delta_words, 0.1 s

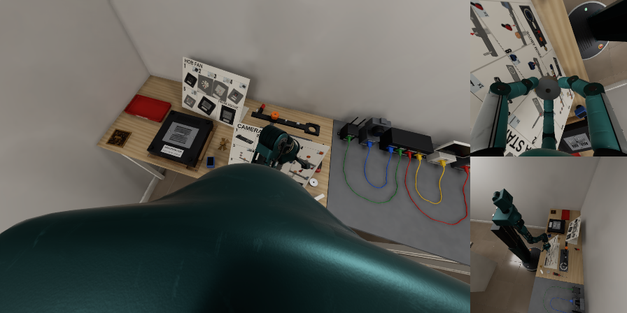R 181 624 255, 1 100 1, -97 1 -25, 37, tips 0 -28 152, 23 13 152, -23 13 152. Base. Camera 1691, 0 91 41, 100 0 0

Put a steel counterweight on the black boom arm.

R left 2 up 8 away 8 tipaway 1 ccw 2 tipright 1 close 15t500511496i487491494m512490495 B500500500
